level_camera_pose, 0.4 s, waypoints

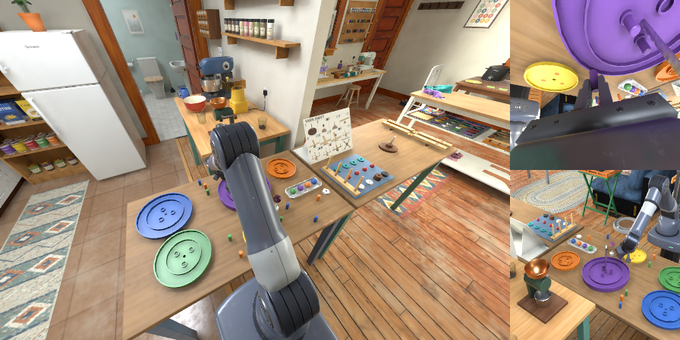R -45 638 538, 52 85 -4, 7 1 100, 14. Base. Head -30 42. Camera 749, 0 67 74, 100 0 0
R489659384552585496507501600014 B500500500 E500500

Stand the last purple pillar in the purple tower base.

R477661407549586485526501596000
